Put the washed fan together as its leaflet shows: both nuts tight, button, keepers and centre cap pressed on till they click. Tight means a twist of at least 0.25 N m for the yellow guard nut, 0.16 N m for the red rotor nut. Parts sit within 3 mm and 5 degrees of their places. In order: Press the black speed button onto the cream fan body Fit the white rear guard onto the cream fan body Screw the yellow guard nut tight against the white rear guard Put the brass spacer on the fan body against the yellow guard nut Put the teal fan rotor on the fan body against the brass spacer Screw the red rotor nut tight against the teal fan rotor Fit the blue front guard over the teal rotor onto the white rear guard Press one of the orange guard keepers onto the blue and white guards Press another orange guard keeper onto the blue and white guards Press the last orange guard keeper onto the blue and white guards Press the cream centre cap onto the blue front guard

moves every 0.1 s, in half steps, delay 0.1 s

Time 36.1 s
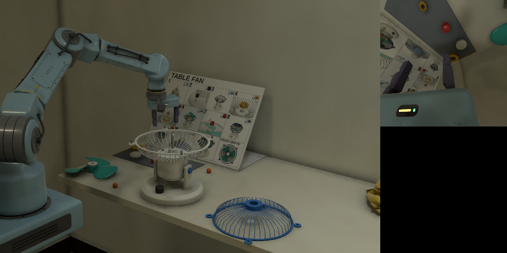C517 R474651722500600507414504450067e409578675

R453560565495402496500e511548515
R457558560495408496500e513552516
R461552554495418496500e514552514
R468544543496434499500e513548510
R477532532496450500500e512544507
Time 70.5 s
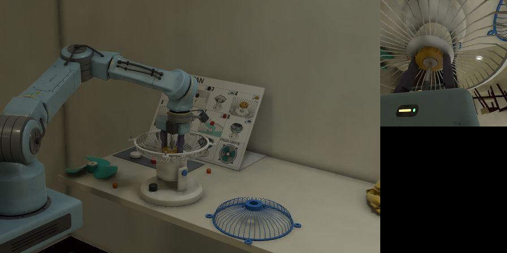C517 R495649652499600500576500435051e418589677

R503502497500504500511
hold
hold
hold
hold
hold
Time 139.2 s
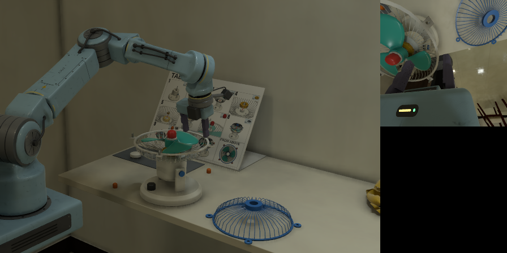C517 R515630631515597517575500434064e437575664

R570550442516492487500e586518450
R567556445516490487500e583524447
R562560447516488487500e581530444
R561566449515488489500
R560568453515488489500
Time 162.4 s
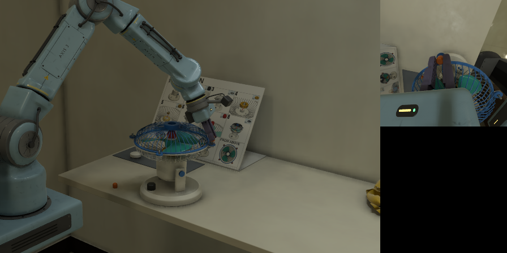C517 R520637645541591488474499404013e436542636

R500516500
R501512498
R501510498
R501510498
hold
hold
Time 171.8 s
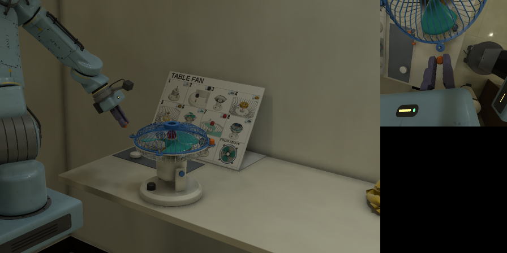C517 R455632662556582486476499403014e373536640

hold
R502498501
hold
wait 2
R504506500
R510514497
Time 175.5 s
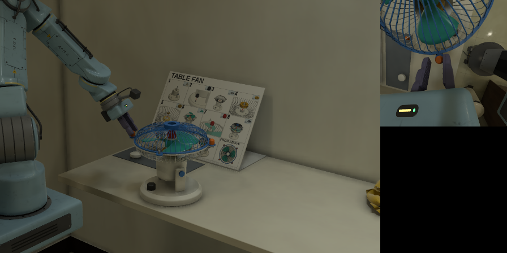C517 R460638661555582484473499404026e378540647

R493478508500502500500
R494486521500506500500
R499496536500508500503e493516519
R508512555500514500500
R518530569500522500500
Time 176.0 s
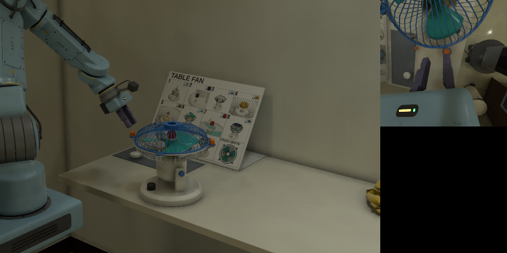C517 R459634667555582481469499405029e376539646

R525550572500528500500
R528564571500532500500
R528572569500532500500
R527574567503530499500
R527574567503530499500e540600561
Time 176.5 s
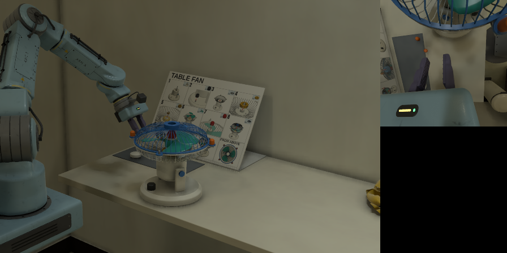C517 R466649686548581467444499417029e384559665

R526574564500530500500e545602555
R527568552500526500500e548592543
R528562539502522501500
R526552526502518501500
R525542514500514500500
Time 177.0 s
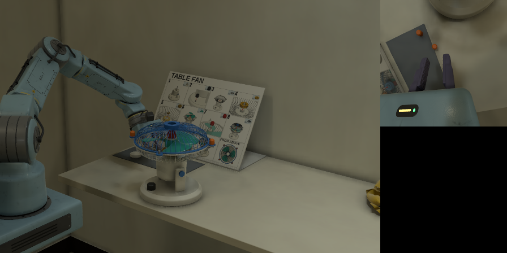C517 R473668700538581456425499433029e396584678

R517528505501510498500
R510516502
R504506501502502501500
hold
hold
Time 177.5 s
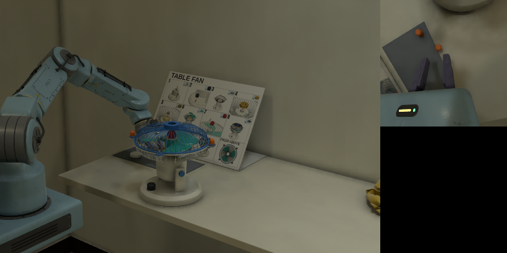C517 R476673701536581454421500439029e403592680

hold
hold
R503506497
R507512494
R511522489
R512530486
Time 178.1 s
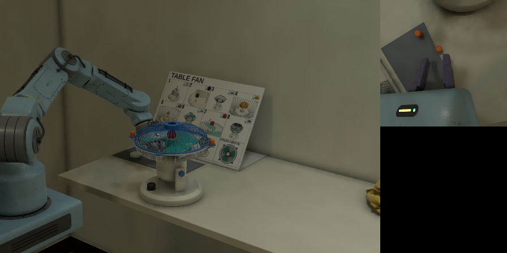C517 R477675701536582454421500438029e403593680

R513532484
R514526486
R511518489
R507512494500500500491
R504506500
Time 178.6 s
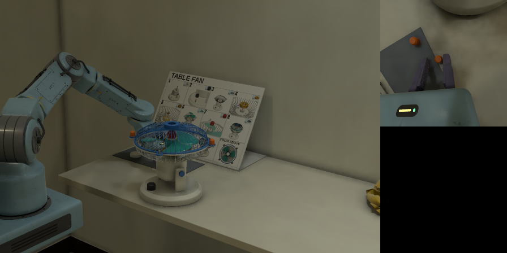C517 R480682697536581454421500439029e406596681

R505502504
hold
hold
hold
R500500500500500500480
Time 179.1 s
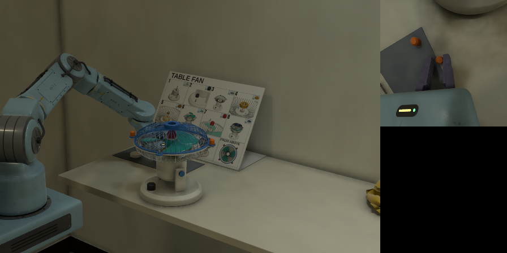C517 R481682697536581454421500438020e407597681

hold
hold
hold
hold
hold
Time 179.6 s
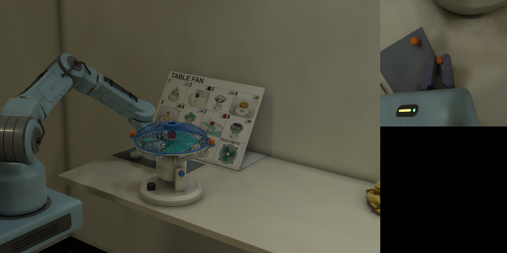C517 R481682697536581454421500438014e407597681

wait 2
R497492501
R496482505
R498472510498504499500e492496499
R501468513498510499500
R509458516498520499500
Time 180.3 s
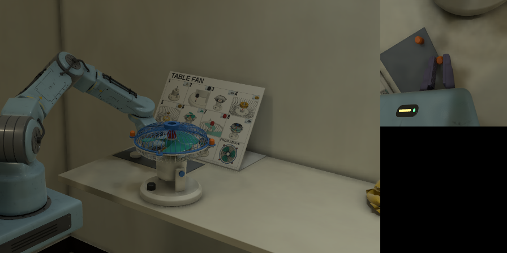C517 R481678699535581453420500440014e406596681

R517450516499530497500
R520452510498532499500
R516462504498526499500
R514472501498518499500
R508484501498510499500
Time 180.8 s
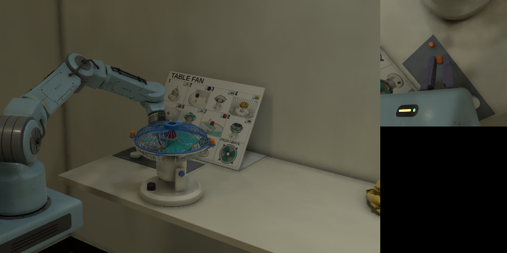C517 R485666702524580445408501461014e414597679

R504494500
R500498500500502500500
R500500500
hold
hold
R504492500500504500500
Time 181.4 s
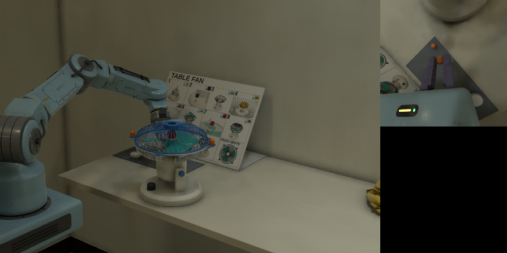C517 R485665702522580444407500464014e417597679

R509484499500510500500
R518468498498520499500
R522456498498528499500
R527446496497534501500
R529440492497534501500
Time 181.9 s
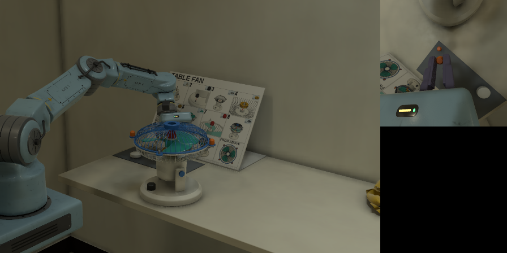C517 R489657702513579440402501480014e424598677

R530434484497534501500e582498466
R524424471497534501500e568480465
R519422462498530499500
R511434461497520501500
R506446464497512501500
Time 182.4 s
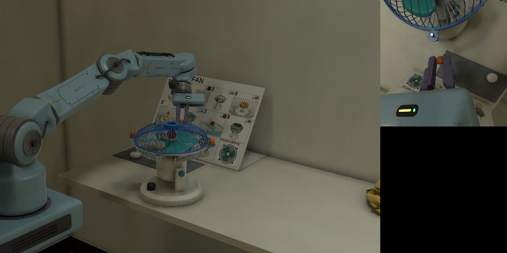C517 R496638695495578438400501510014e441595669

R504458467500510500500
R501468477500506500500
R501480486498504499500
R501490492
R501494496
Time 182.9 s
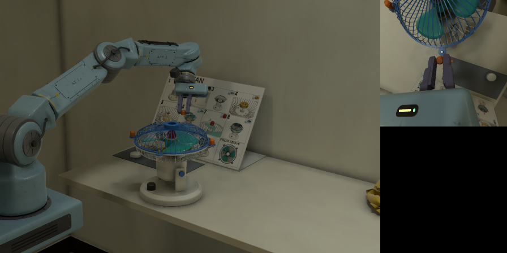C517 R497629688490578438401501517014e440586667

hold
hold
hold
hold
R500508496
R497514490502500501500
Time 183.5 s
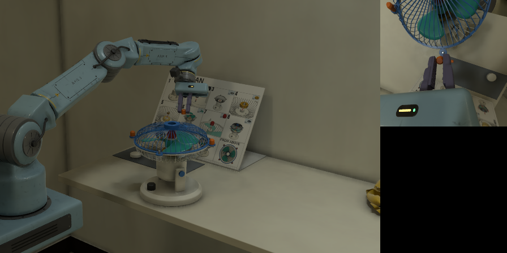C517 R497629688490578438401501516014e440585667

R498522484
R498526482
R498526488
R500520496500500500500
R501518498
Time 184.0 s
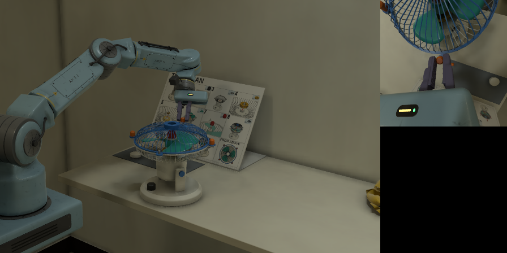C517 R496635685490578438401500517014e437583668

R500516500
R500516500
R500516500
R501514498
R501510498
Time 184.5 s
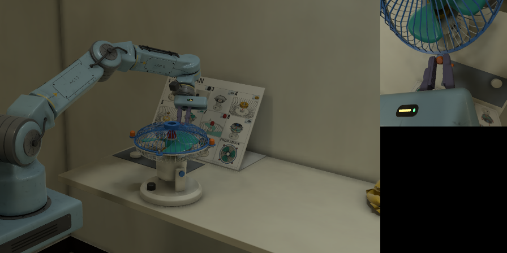C517 R496639685490578438401500517014e437585668

R503510499
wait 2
R503506499
R503502499
R503500499
R503498499
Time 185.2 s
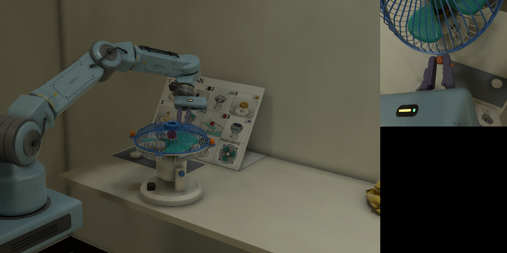C517 R496639685490578438401500517014e437585668

hold
hold
R500500500500500500514
R498500499500500500512
hold
R498500499
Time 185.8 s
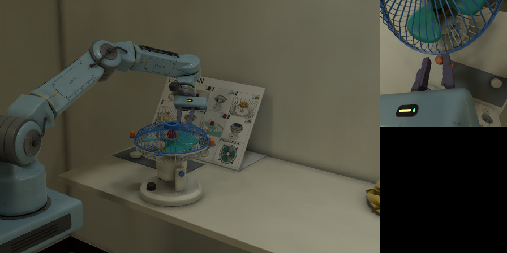C517 R496639684489578439401500517026e437585668

hold
hold
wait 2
R500492504
R501482509
R501478509
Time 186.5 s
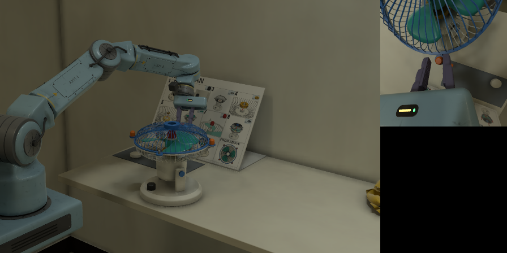C517 R496638685489578439401500517026e437584668

R500482511
R499500519500496500500
R496522526500492500503
R491550533502488501500
R489570539503486499500
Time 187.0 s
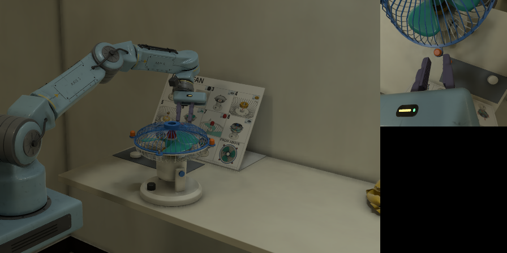C517 R495637689491578438401500514027e438587668

R487588542503486499500e488562519
R486596542504486500500
R486594535504486500500
R491582529504488500500
R497568518504490500500
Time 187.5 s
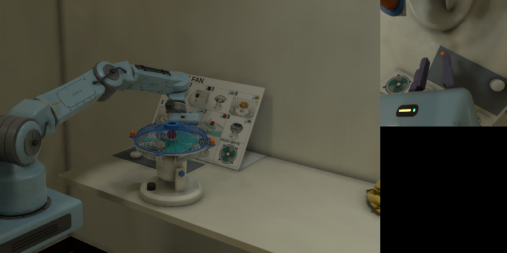C517 R492660700500580440400500501029e437603673

R504554510504492500500
R505536504
R504524501502496501500
hold
hold
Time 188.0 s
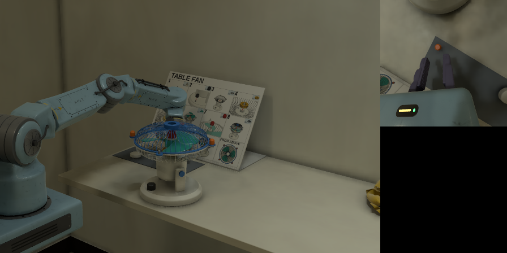C517 R492673703504581442400500494029e438611674

hold
R500500500
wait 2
R501506496
R501512492
R502522484
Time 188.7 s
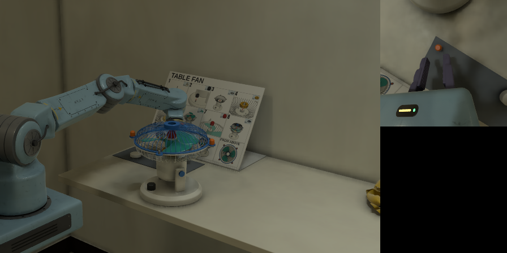C517 R493674702504581442400500493029e438611674

R504530480501500498500
R504530480
R501526481
R501518486
R501512492500500500491
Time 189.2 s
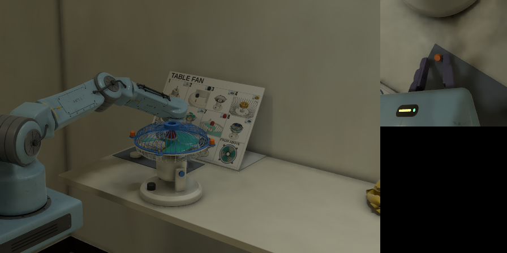C517 R493681697504582442400501494029e436610674

R505506498
R507502499
hold
hold
R499500502500500500480
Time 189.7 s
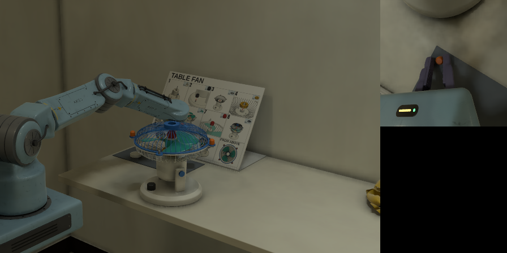C517 R494682696504582442400501494020e436611674

hold
R500500500
hold
hold
hold
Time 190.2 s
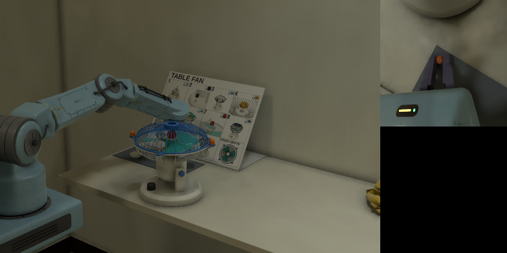C517 R494682696504582442400501494014e436611674

R501492503
R500482506
R495466513503502499500
R490452520506504496500e481468503
R486442525511508494500e475460507
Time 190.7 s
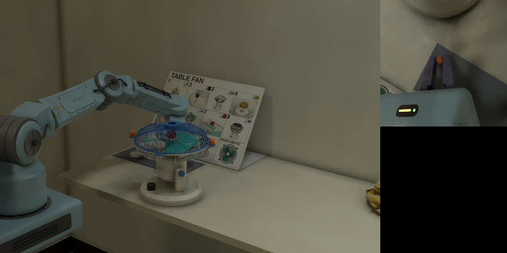C517 R494677698504582443400502495014e436609674

R483440521513510494500e474450505
R485448516511510494500e480450501
R490458509511512494500
R493472506509510495500
R497482503
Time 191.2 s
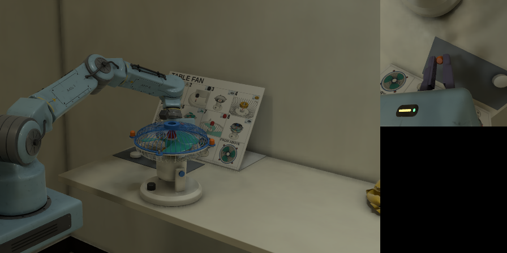C517 R490663703504588452400508505014e430596675

R497492501501502498500
hold
hold
hold
R500492500503504499500
R496478499508510497500
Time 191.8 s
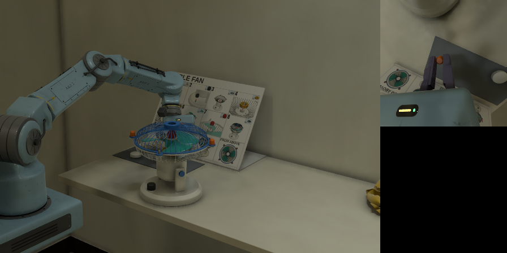C517 R490661703505588453401509507014e429594675

R491458496514518491500
R488440493522528487500
R484422481528544483500
R485414466532558480500e444402473
R484412455533568481500e439408469
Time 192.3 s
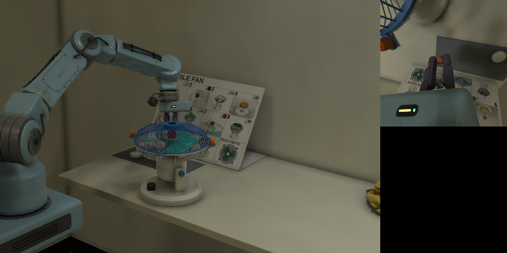C517 R487647699504595470408516537014e422578672

R485420447530574484500e445418465
R487428435526580489500e449428465
R487436426523584490500e451440467
R488448418522588494500e454452471
R488460411519592495500
